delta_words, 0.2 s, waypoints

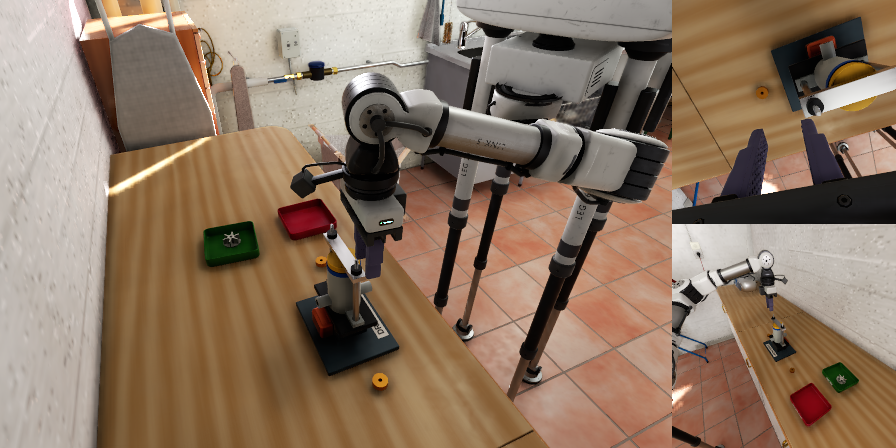R 37 395 443, 0 100 0, -28 0 96, 33. Base. Camera 1561, -1 60 80, 100 2 0

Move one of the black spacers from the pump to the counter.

R left 11 up 7 away 23 cw 9 B500500500
